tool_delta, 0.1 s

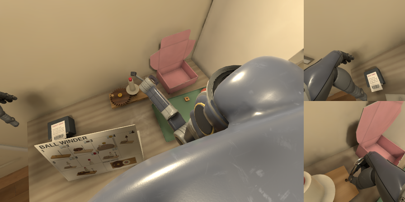R -33 697 497, -29 94 18, 53 0 85, 0, tips 16 36 124, 16 56 125, 6 45 63, -10 42 56, -22 42 51. L -501 405 176, 0 100 0, 55 0 -84, 96, tips 15 12 123, 21 -106 124, 4 -106 125, -13 -107 122, -28 -104 102. Base. Head -33 62. Camera 795, 0 88 47, 100 0 0

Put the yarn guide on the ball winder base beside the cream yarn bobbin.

R503500506500500498500t502510497i502491497m500500500r499500500l500500500 L500500500
